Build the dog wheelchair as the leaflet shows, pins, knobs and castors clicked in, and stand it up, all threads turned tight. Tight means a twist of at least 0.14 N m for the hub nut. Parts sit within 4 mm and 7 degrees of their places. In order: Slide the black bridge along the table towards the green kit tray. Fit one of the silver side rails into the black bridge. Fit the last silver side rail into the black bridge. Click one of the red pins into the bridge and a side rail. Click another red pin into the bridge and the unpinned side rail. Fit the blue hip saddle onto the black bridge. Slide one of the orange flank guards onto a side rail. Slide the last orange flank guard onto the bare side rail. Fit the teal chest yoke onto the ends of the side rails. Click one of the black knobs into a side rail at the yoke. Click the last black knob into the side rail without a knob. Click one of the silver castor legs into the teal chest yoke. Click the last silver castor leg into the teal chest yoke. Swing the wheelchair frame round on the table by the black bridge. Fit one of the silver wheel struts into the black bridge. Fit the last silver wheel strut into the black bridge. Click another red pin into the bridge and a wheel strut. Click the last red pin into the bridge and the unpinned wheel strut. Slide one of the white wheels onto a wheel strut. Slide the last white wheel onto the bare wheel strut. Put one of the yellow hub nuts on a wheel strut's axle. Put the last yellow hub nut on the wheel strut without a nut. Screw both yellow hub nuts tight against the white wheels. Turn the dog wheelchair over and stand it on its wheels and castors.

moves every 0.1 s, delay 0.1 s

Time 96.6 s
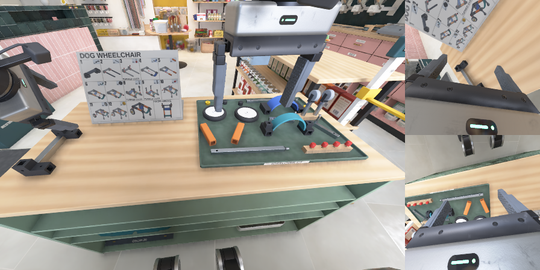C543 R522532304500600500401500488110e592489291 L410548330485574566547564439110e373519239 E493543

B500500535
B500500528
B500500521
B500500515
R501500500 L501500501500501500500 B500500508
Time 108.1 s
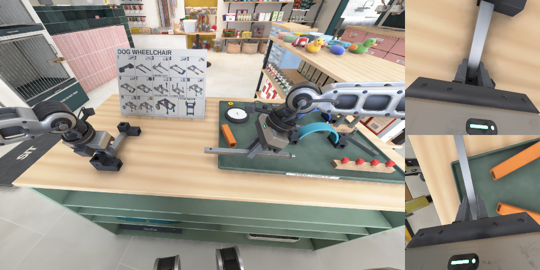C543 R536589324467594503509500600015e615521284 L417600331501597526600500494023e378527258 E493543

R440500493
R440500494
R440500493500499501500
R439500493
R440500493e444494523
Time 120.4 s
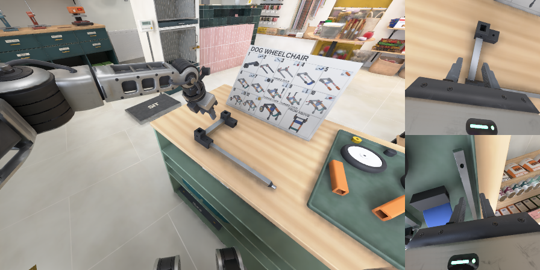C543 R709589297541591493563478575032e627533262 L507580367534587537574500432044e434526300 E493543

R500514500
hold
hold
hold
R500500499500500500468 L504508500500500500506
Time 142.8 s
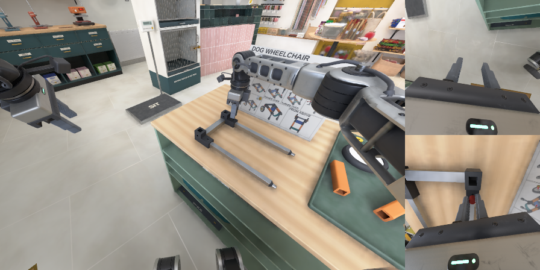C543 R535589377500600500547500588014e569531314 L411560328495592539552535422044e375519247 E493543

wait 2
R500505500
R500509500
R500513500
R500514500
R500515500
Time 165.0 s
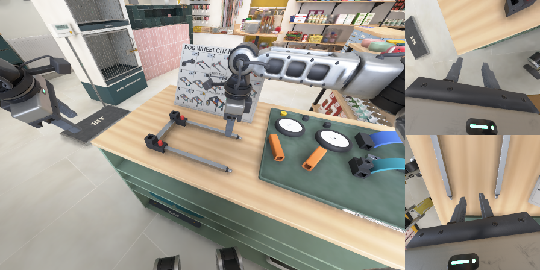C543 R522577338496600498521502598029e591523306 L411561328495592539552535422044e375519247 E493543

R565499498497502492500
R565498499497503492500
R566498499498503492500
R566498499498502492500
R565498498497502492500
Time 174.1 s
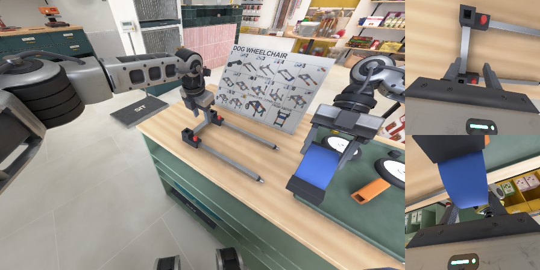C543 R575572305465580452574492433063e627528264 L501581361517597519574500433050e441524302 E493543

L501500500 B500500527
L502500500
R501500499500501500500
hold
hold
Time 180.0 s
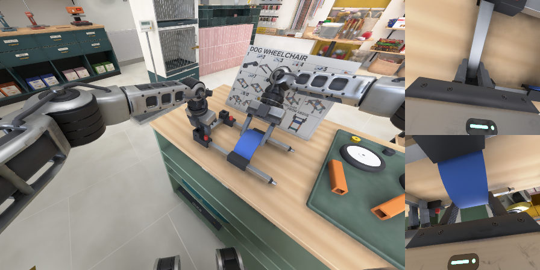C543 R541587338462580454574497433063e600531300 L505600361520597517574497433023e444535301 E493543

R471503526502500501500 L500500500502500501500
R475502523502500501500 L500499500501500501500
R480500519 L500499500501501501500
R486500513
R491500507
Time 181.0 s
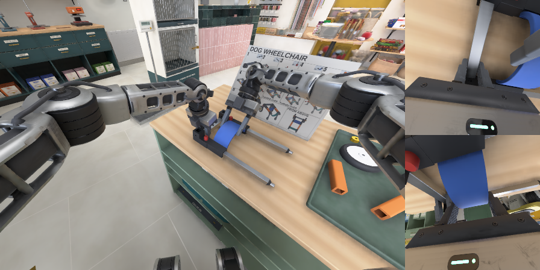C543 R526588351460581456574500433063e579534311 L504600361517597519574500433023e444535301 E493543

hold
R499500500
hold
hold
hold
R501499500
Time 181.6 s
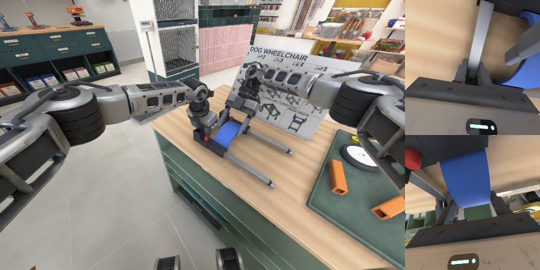C543 R526588351460581456574500433074e579534311 L505600361517597519574500433023e444535301 E493543

R501496501
R502492502
R503485503
R506479503
R516476498501499499500
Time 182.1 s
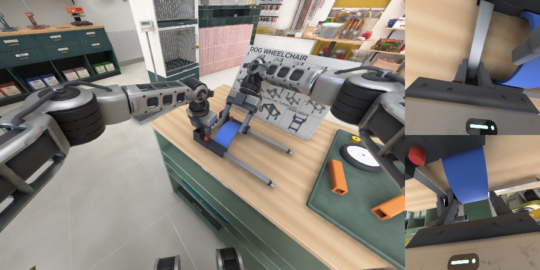C543 R527584352460581456574500433074e579532311 L505600361517597519574500433023e444535301 E493543

R528478489503498498500
R541488477504497497500
R549499468505496496500
R552504464506495496500
R553504463506494496500
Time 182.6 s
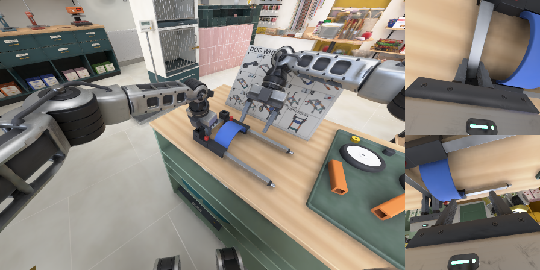C543 R546577342467586460577501437074e596526303 L505600361518597519574500433023e444535301 E493543

R553505463506494496500
R553505463506495495500
R553504463506495495500
R553504463505495495500
R553504463505495496500
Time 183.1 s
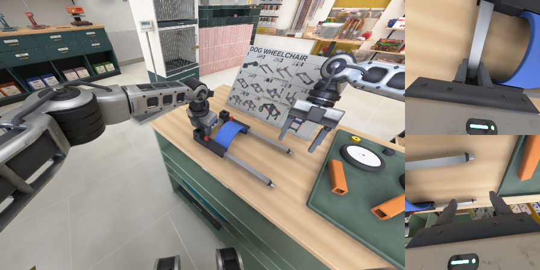C543 R572579324476592468583502444074e620527279 L505600361517597519574500433023e444535301 E493543

R553504464506495496500
R548504467505495496500
R541503472504496496500
R529502480503497497500
R518502488502498498500
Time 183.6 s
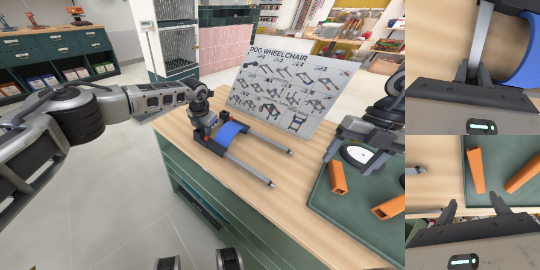C543 R600581305486596476587501451074e630531251 L505600361517597519574500433023e444535301 E493543

R508501495
hold
hold
R500507500500500499465
R500516499
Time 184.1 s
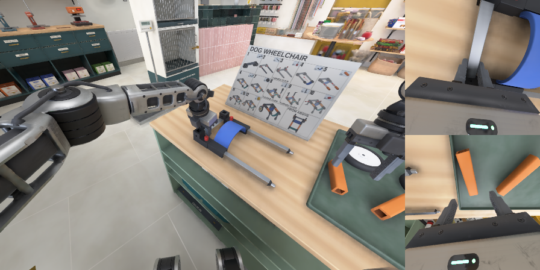C543 R603582303487597478588500452072e630531246 L505600361517597519574500433023e444535301 E493543

R500525499500501500500e499503500
R500530499e499503501
R500529500e499502503
R500524500500500500500e499500503
R500514500e499500502
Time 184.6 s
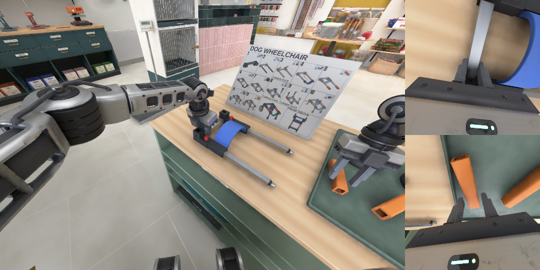C543 R603595303488597477588500452039e630532247 L505599361517597519574500433023e444534301 E493543

Re499500501
hold
hold
R500500500500500500460
hold
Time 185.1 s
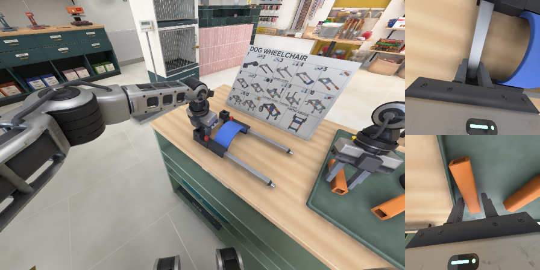C543 R603598303488597477588500452039e630532247 L505600361517597519574500433023e444534301 E493543

hold
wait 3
R500498500
R500490500
R500481500500499500500
R500477501499493500500
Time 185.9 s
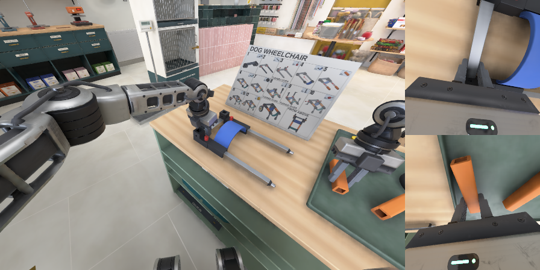C543 R603596303488597477588500452027e630532247 L505600361518597519574500433023e444534301 E493543

R500478504499485500500
R500485507499478500500
R500492507498473499500
R500495508498471499500
R500495509498470500500
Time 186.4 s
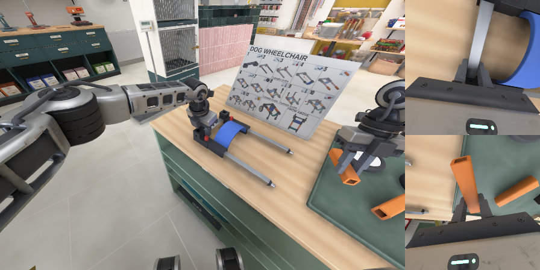C543 R603587305496596473598499480027e629531252 L505600361517597519574500433023e444534301 E493543

R501495509498471500500
R501496509499471499500
R501496508499471499500
R500495509498471500500
R500496510498471500500
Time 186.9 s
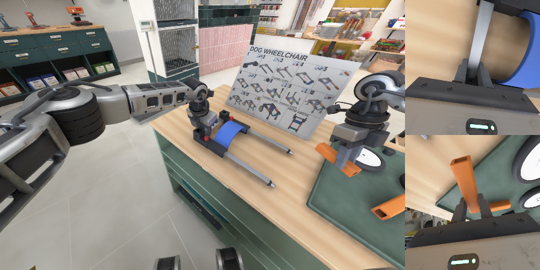C543 R603584310512595472594498535027e628530260 L505600361517597519574500433023e444534301 E493543

R499499510498472500500e496496509
R497505510499477500500e496496510
R495512511500483500500e495499511
R495517508500491500500e495500510
R494518506
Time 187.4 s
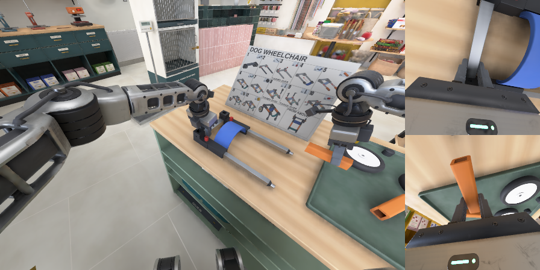C543 R602586316524594478569500572027e626529266 L505600361517597519574500433023e444535301 E493543

R496511503
R499504501500500500500
hold
R500500500
hold
L500499500499500499500
L500499500498500498500
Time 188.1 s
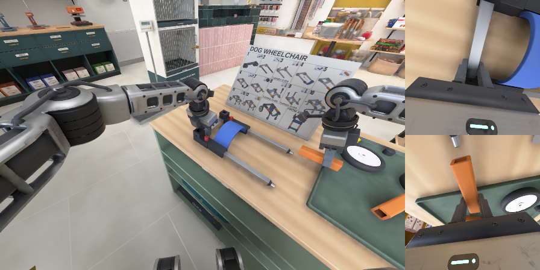C543 R600591317525594478567500574027e625529269 L505600361517597519574500433023e444535301 E493543

L500499500497500496500
L500498500496500495500
L500498500496500496500
L500498500497500496500
hold
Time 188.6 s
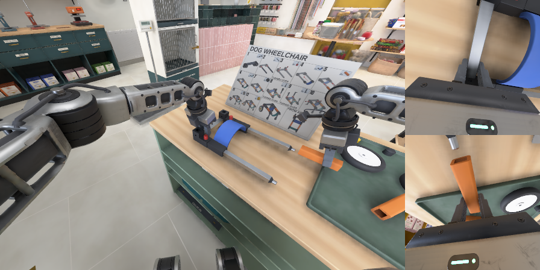C543 R600591317525594478567500574027e625529269 L504600361522596515574494433023e443536301 E493543

hold
L501499499499500499500
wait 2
L500499500
hold
R498501501
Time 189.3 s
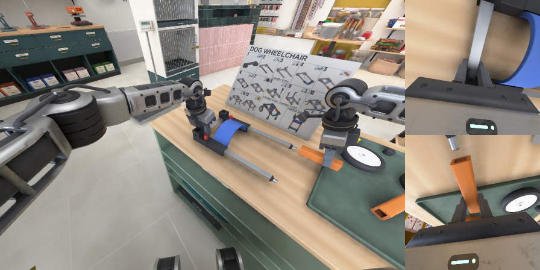C543 R600591317525594478567500574027e625529269 L504599361524596514574491433023e443536301 E493543

R495504504500499501500
R493504506500498501500
R492502507
R491501507
R492501507
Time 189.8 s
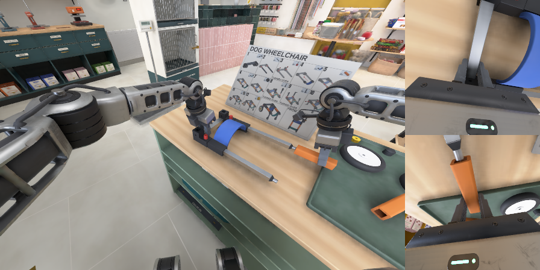C543 R598592319524595478566500575027e623529272 L504599361524596514574491433023e443536301 E493543

R492500507
R492500507
R492501506
R494501505
R496500504
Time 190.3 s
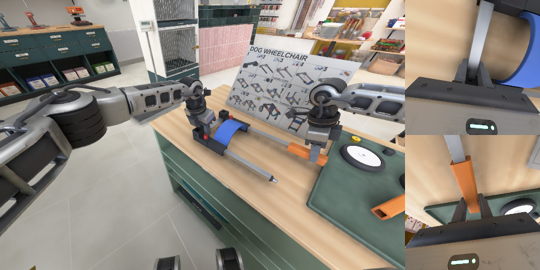C543 R594592323524595479566500575027e621528276 L504599361524596513574491433023e444536301 E493543

hold
hold
hold
R494500505
R488501511
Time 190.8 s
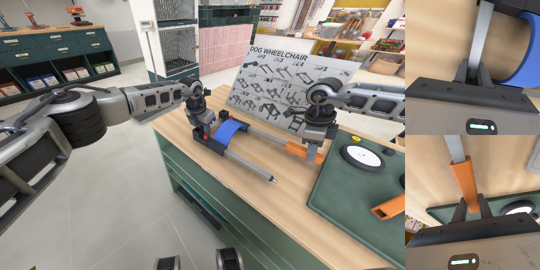C543 R592593324524595479566500575027e620528278 L504599361524596513574491433023e444536301 E493543

R479503519 L500499499
R473505525 L500499499500500500500
R469507527501500501500 L500499499501500501500
R469508528502500502500 L500499499501500501500
R469509528503500503500 L500499499502500502500
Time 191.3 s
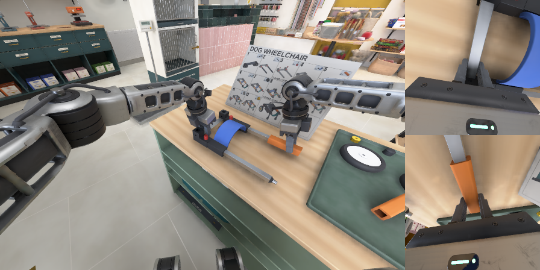C543 R579595336523595479566501575027e611529290 L504600361522596515574494433023e443536301 E493543

R470509527503500503500 L501500500503500503500
R474506523503500502500 L501500500502500502500
R479504519 L500499499501501501500
R485502514501500501500 L500499499501501501500
R490501509
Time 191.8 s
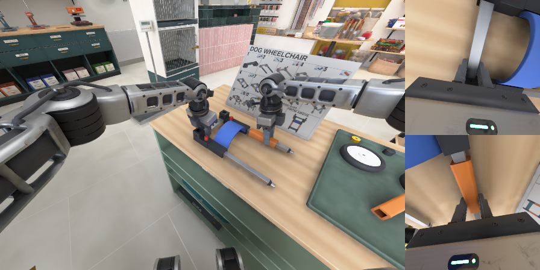C543 R565599348520596482566500575027e598531301 L505600361518597519574499433023e444535301 E493543

R495501504
hold
hold
hold
R499501500500499500523 L502500499500501500521
hold
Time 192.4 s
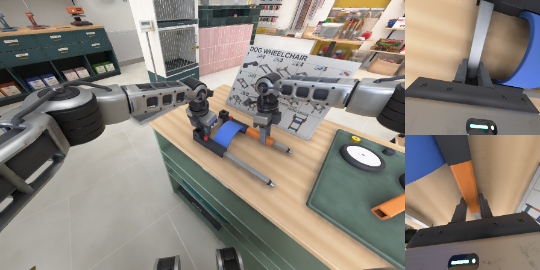C543 R564599350520597483566500575027e596531303 L504600361517597519575500433023e444534301 E493543

R500501499500500500500
hold
R500499500
hold
R500497500 L499498500
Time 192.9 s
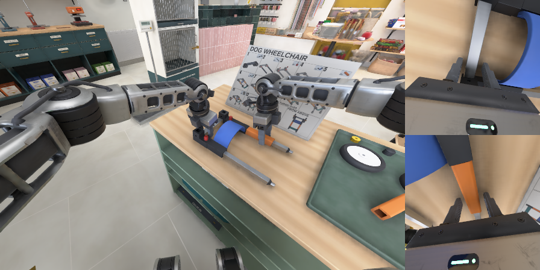C543 R563599350519597483566500575050e596531303 L505600361517597519574500433044e444534301 E493543

R500494500 L499493499
R499488501 L499486499
R498481502 L499479498
R499475501500495501500e501486499 L496472497
R501473497500488502500 L491465498499499500500
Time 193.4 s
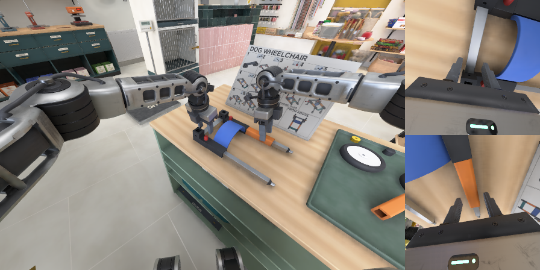C543 R563593350519597483565500576050e596529303 L504593360517597519574500433044e442531301 E493543

R503477494500480504500 L482461501498496501500
R505487491499474505500 L472460505497494501500
R506494489499471505500 L460465507496491502500
R506497489500470505500 L450474507495489503500
R506498488500470506500 L445484506494488503500
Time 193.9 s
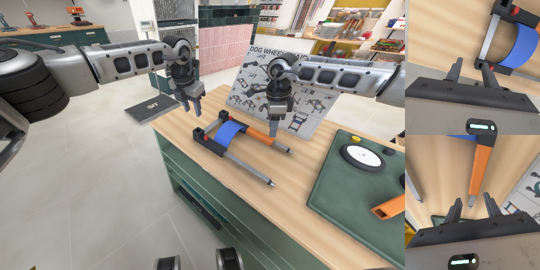C543 R565584346517598491527504596050e602525298 L489573362513598517581499441044e435521300 E493543

R506498488499470506500 L442492505494487503500
R506497489499469505500 L440498502494487503500
R506497489500469505500 L440503500494487503500
R506498488499470506500 L441508498494487503500
R506498487499470506500 L443513496494488503500
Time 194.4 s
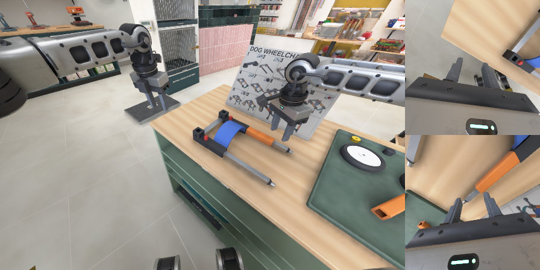C543 R568583340510599499470504595050e612525289 L458571363505600508593498462044e422519296 E493543

R505498488499471505500e513499483 L449517495495489503500
R505498488499473505500e512498483 L460521495496491503500
R504498491500478504500 L472520496497494502500
R503499494500485503500 L482515497498496501500
R501499497500491502500 L490508498
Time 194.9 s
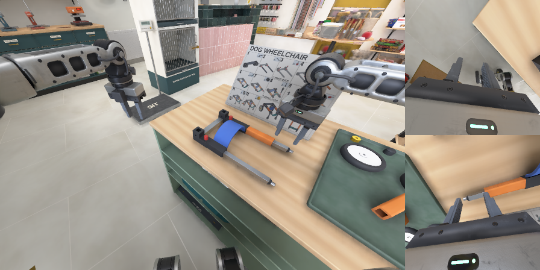C543 R571581334501600501430500571050e618525281 L436580361501600500598499478044e412523293 E493543

hold
hold
hold
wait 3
L501499501
hold
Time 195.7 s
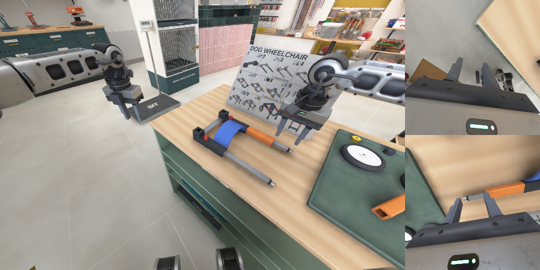C543 R571581334500600501426500567050e619526279 L434581360500600500598500479044e411524292 E493543

hold
hold
B500500496
B500500486
B500500472
R501500499 L501500500 B500500457
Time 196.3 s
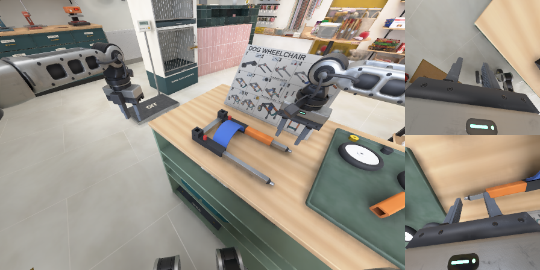C543 R571581334500600501426500567050e619526280 L435581361501600500598500479044e411524292 E493543

R502500499 B500500445
L501500500 B500500436
L501500500 B500500430
B500500427
L501500500 B500500427
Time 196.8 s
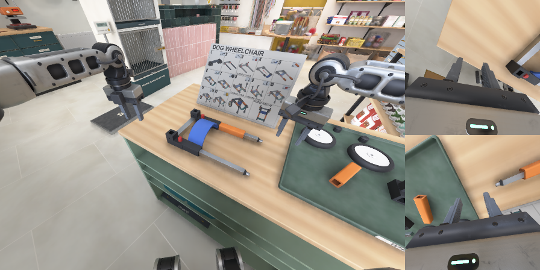C543 R571581333500600501426500567050e619526279 L435581361500600500598500479044e411524292 E493543

B500500430
B500500437
L499500500 B500500447
B500500460
B500500474
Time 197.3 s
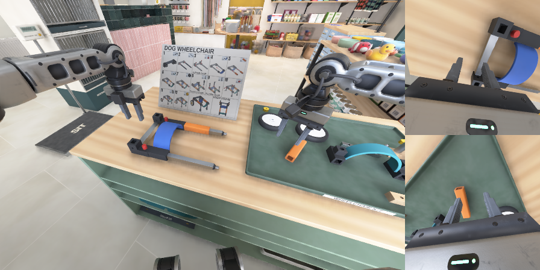C543 R571581333500600501426499567050e619526279 L435581361500600500598500479044e411524293 E493543

R499500500 L499500500 B500500488
R498500501 L498500500
hold
hold
R501500500
